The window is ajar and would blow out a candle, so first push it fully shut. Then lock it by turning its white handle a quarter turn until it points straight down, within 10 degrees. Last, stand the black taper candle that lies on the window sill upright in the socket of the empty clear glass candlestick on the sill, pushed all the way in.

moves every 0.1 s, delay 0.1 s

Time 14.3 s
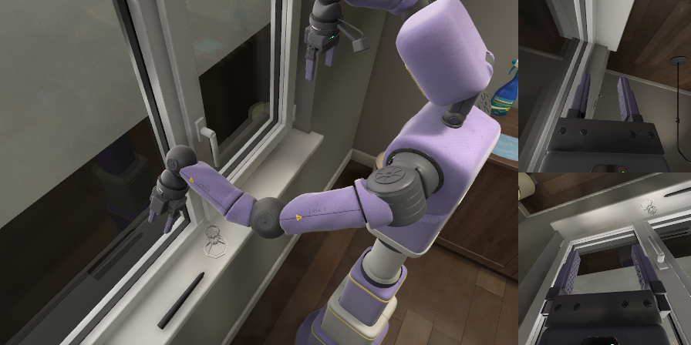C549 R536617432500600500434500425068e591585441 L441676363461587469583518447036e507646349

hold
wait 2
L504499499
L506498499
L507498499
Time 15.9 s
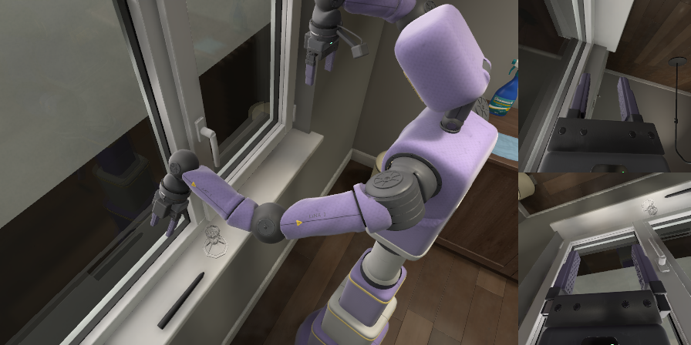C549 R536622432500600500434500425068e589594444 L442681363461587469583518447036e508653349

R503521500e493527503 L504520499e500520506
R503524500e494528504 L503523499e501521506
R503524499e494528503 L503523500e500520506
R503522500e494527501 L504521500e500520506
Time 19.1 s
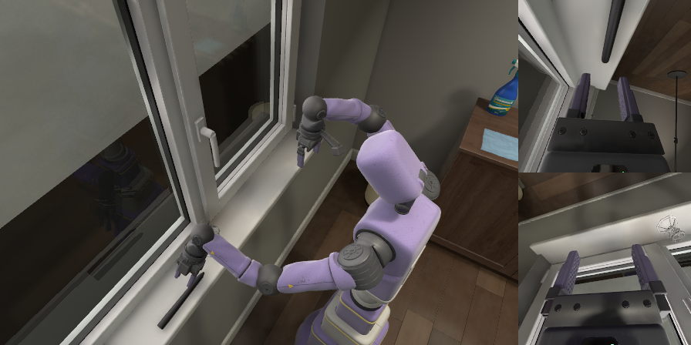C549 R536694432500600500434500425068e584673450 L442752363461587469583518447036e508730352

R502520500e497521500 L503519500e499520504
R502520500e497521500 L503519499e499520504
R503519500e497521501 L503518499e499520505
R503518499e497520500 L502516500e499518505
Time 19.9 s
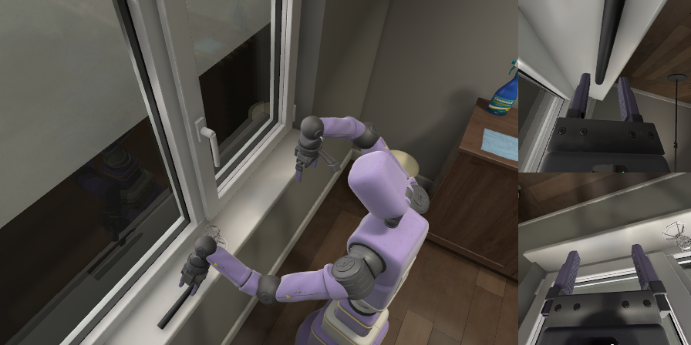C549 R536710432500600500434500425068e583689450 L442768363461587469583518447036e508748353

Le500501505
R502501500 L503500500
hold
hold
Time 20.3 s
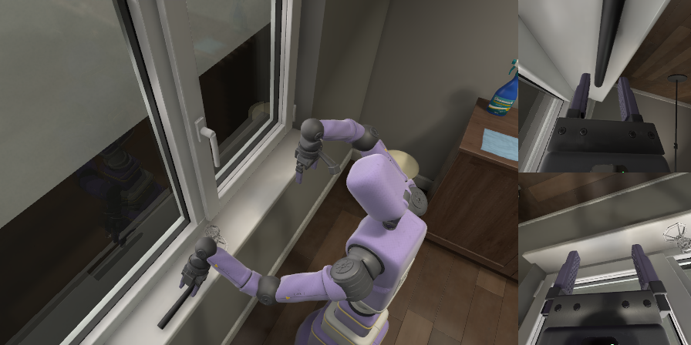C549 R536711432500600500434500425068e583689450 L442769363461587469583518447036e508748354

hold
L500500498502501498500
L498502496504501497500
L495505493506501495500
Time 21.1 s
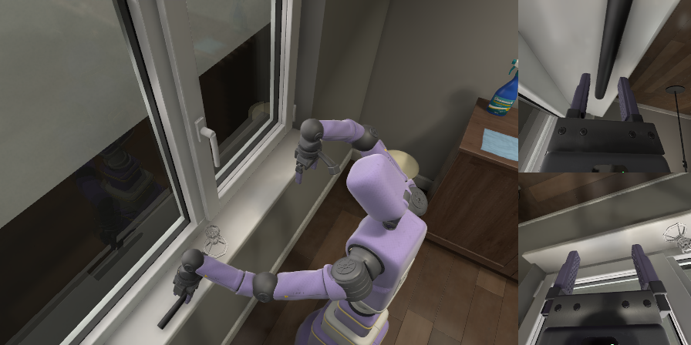C549 R536711432500600500434500425068e583689451 L436775358471594481583515447036e505740354

L499512497
L501507498
L503503499
L503501499
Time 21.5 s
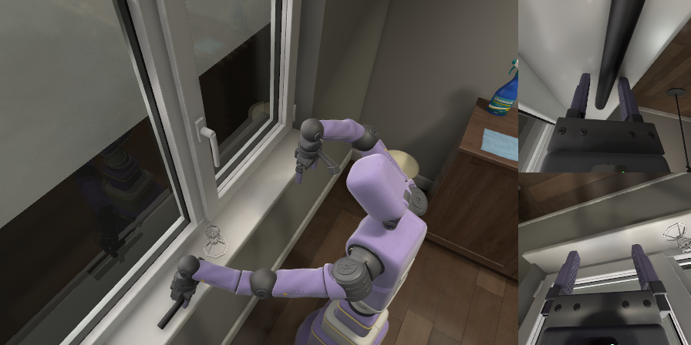C549 R537711432500600500434500425068e583689451 L435779358471594482583515446036e504739355

hold
hold
L503501499500500500464
hold
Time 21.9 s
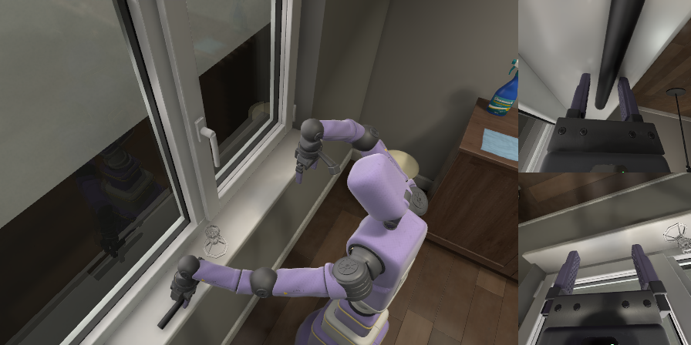C549 R537711432500600500434500425068e583689450 L435779358472594482583515446036e504738355

hold
hold
hold
L504500500
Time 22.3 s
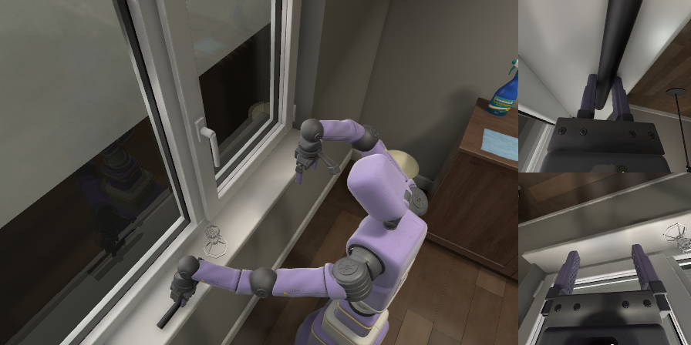C549 R536711432500600500434500425068e583689450 L435779357472594482583515446019e504738355

hold
hold
L507491498
L510481496
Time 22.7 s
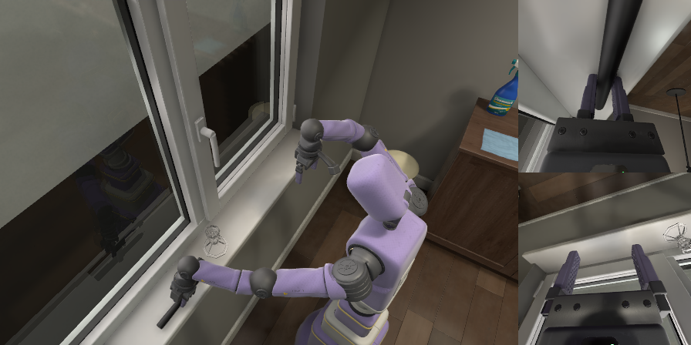C549 R536711432500600500434500425068e583689450 L435777357471594482583515446019e504739354

L512476494
L511478495
L508486497
hold
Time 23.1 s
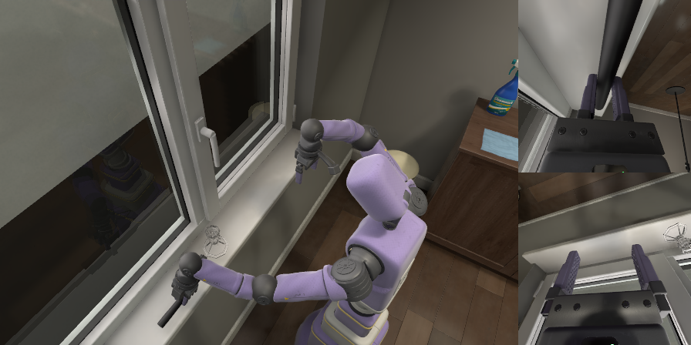C549 R537711432500600500434500425068e583689451 L438770355471594482583515446019e505741351

hold
hold
L503498501502499501500
L503497504505498501500
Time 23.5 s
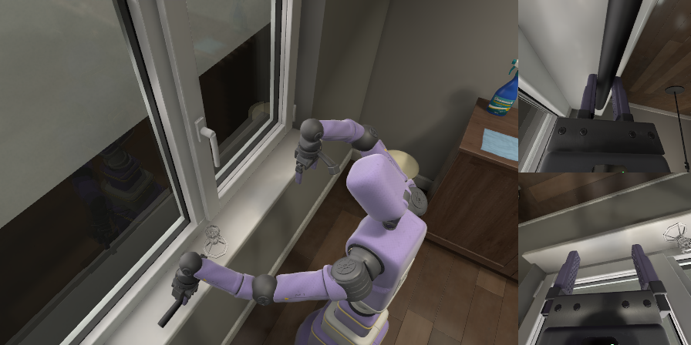C549 R536711432500600500434500425068e583689451 L438769356471594483584517448019e505741351

L504496507508496500500
L504495510511494500500
L505494512514492500500
L505493513516492501500
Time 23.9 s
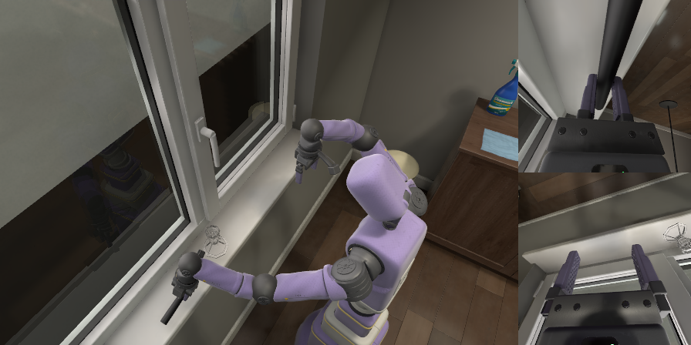C549 R536711432500600500434500425068e583689451 L439768361472596498588525460019e505741352

L505492514516492501500
L506491513516491500500
L506490513516491501500
L505489513516491501500
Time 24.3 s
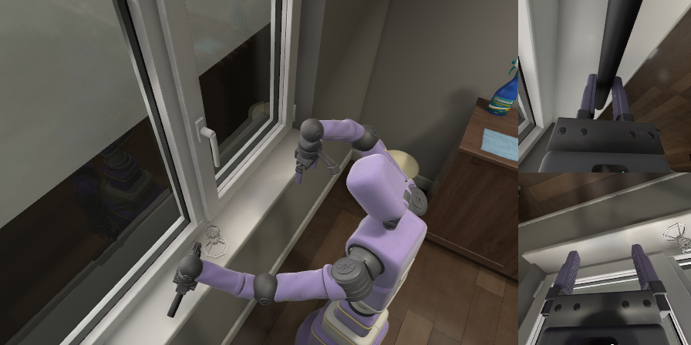C549 R536711432500600500434500425068e583689451 L440764367469593518592534480019e505743353

L505489513516491500500
L506488513516491500500
L507488513516491501500
L506487513516491501500
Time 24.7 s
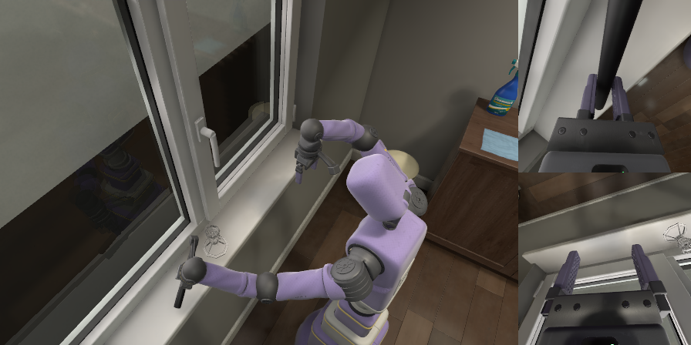C549 R536711432500600500434500425068e583689451 L441759372465587534593537500019e507746355

L507486514516491500500
L507485514516491500500
L507485514516491501500
L508484514516491501500
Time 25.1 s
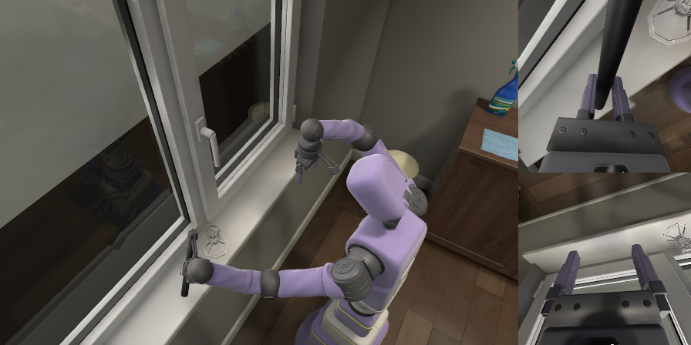C549 R536711432500600500434500425068e583689451 L443753378459576550591535522019e509749360

L509483515516491501500
L510482516516490500500
L510481517515490500500
L510481518515491501500
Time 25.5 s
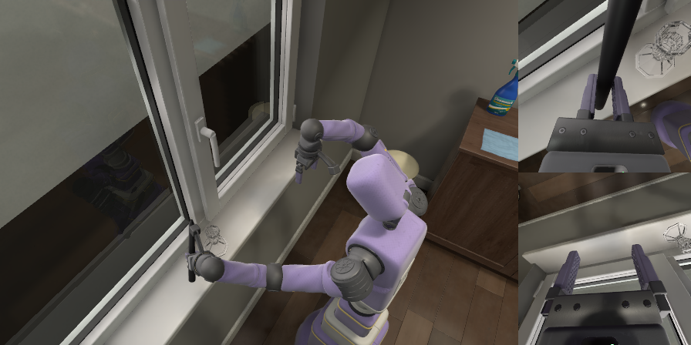C549 R536711432500600500434500425068e583689451 L447746385450563560586527543019e512752367

L511479520516491501500
L513478521516491501500e511503520
L514476523516490501500
L515474525515490501500
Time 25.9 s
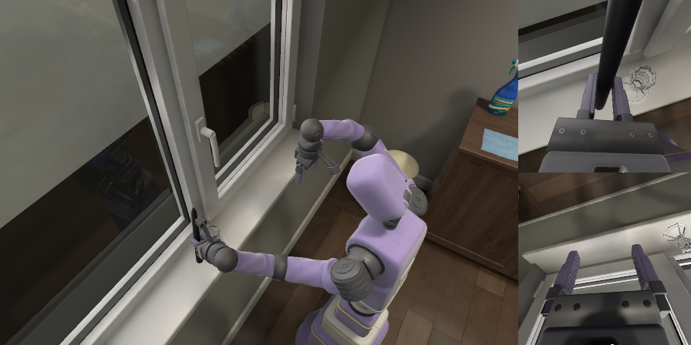C549 R536711432500600500434500425068e583689450 L451736395440546565578515561019e518753377

L515474527514491501500
L515475527514492501500
L513481523512493501500
L510489516508495501500
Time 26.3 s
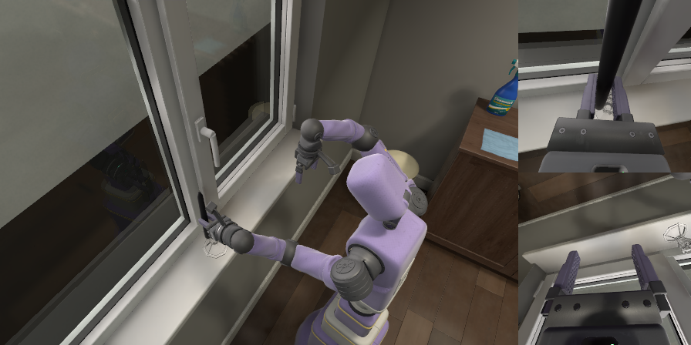C549 R537711432500600500434500425068e583689450 L458726407430531564568501573019e526752388

L506496509504497500500
L503500504502499500500
L502501501
hold
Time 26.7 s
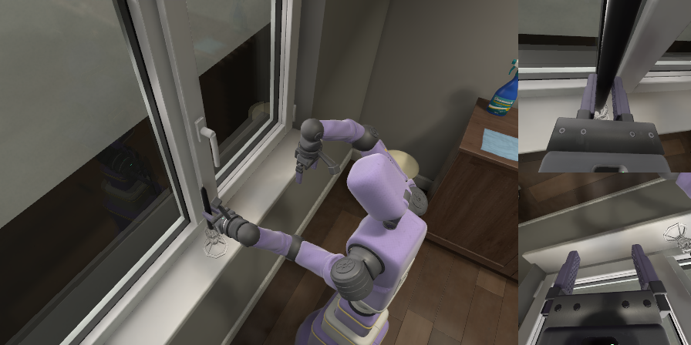C549 R537711432500600500434500425068e583689450 L458726409429529564567499575019e529753390

hold
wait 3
L500499499
hold
L501499500
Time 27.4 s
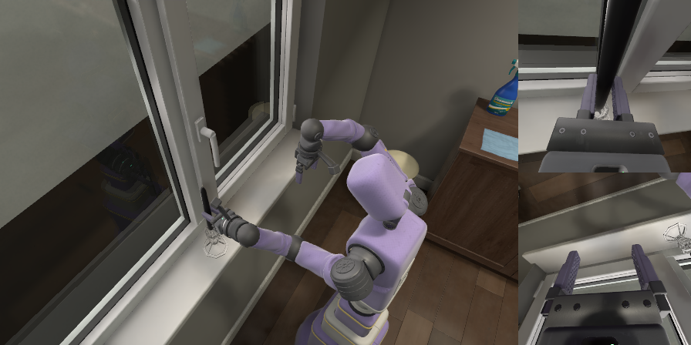C549 R536711432500600500434500425068e583689450 L458726409429529564567499574019e528753390

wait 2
L502501500
L502504500
L502507499
L503510499
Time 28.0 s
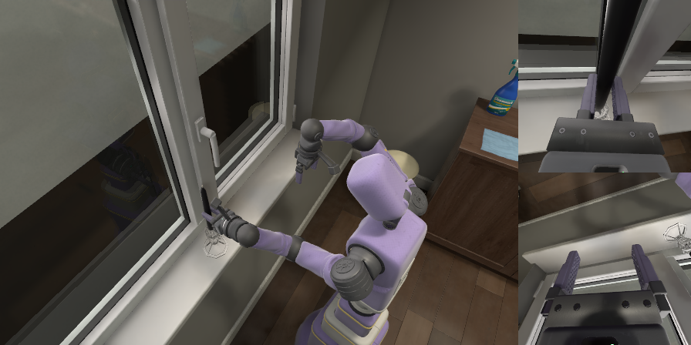C549 R537711432500600500434500425068e583689450 L458728409429529564567500574019e529754390

L503512500
L502512500499500500500
L501511500
L500511500
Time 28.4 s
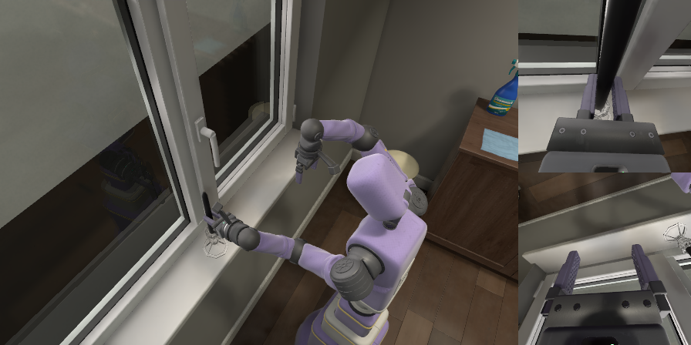C549 R537711432500600500434500425068e583689450 L458733409429530564567500574019e532757389

L500514500
L499517501
L497518501
L497516500
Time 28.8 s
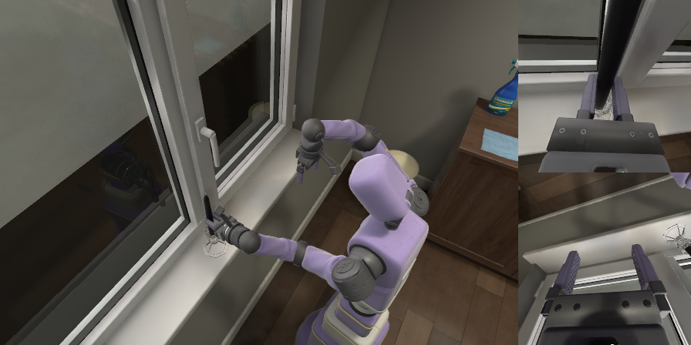C549 R537711432500600500434500425068e583689450 L458737409428528564567501574019e534759388

L499514500
L499515500
L498516500
L498515500
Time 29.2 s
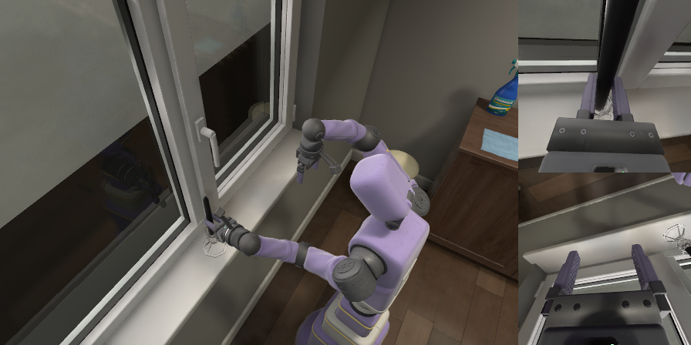C549 R537711432500600500434500425068e582690450 L458738409428525564566501575020e535760388

hold
hold
L500510500
L501507499e499502498
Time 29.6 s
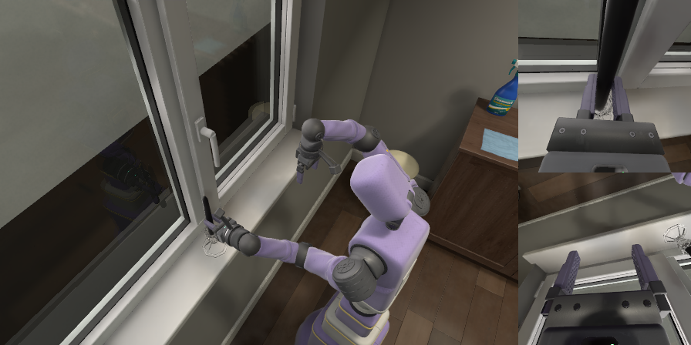C549 R537711432500600500434500425068e582690450 L458738409428526564566501575019e535760388

L502504499
L503501499498500497527
hold
hold
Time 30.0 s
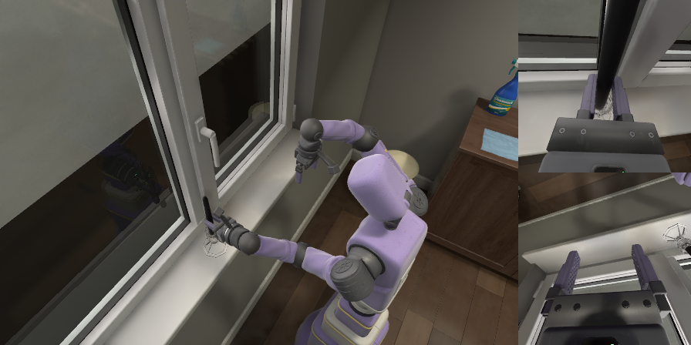C549 R536711433500600500434500425068e583689450 L458738410429529564566500575039e534760388

hold
hold
L502498499
L502498499
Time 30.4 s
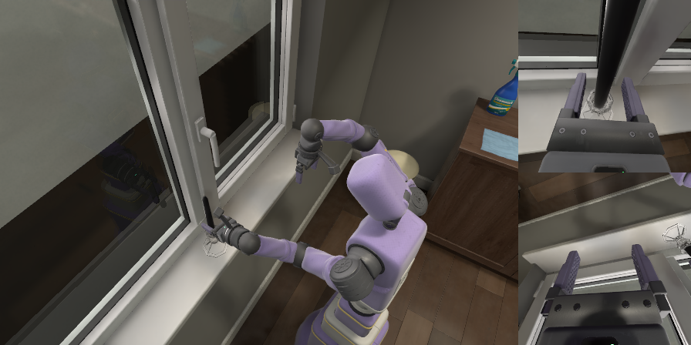C549 R537711432500600500434500425068e583689450 L458738409429530564566500575046e534760388

L505498496
L510496491
L518491485
L524488479e499506493
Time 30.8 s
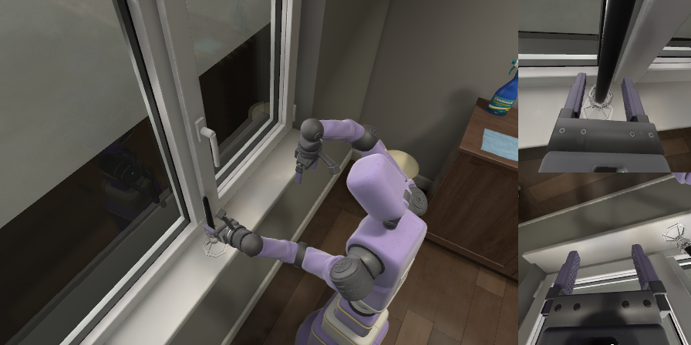C549 R537711432500600500434500425068e583689450 L464735404429530563566500575046e535761388

L527487477e496508487
L526488477e495504491
L519491483e496500496
L512494490
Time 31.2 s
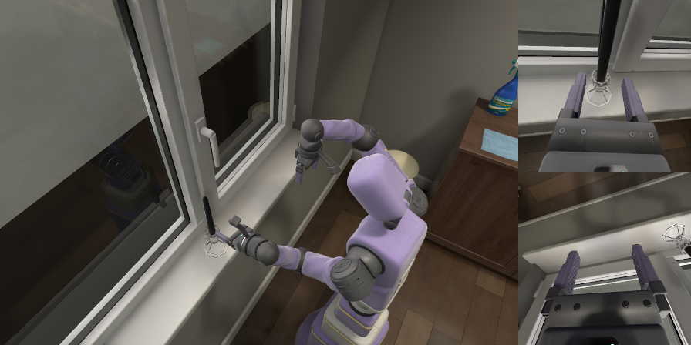C549 R537711432500600500434500425068e583689450 L473731396428529563566500575046e534763384

L507497495
hold
hold
hold
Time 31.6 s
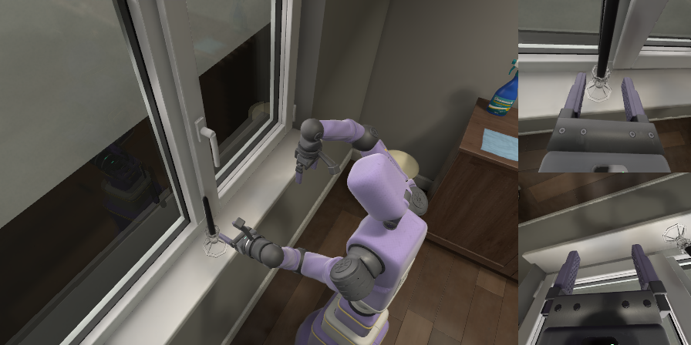C549 R537711432500600500434500425068e583689450 L474731395429530563566500575046e533762384

hold
hold
hold
hold
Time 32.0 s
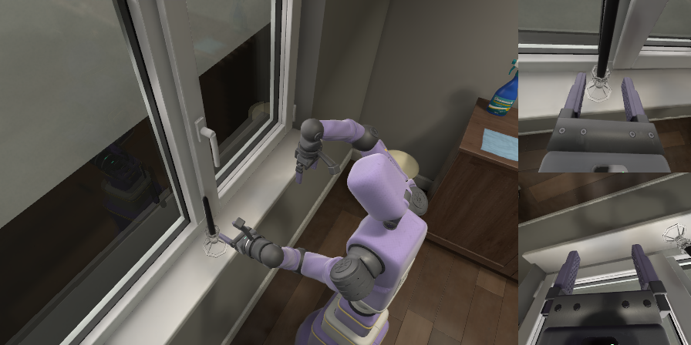C549 R537711432500600500434500425068e583689450 L474731395429530564566500575046e533762384

hold
hold
hold
hold
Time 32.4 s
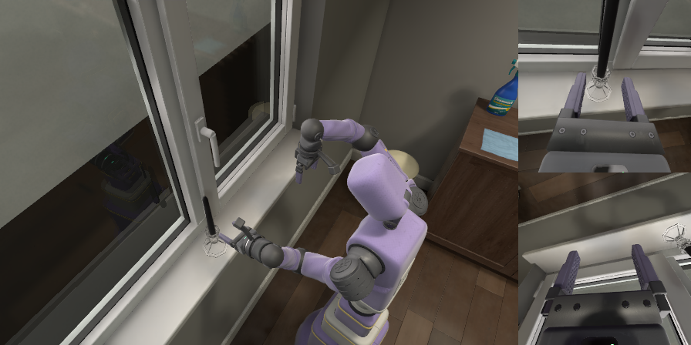C549 R537711432500600500434500425068e583689450 L474731395429530564566500575046e533762384

done
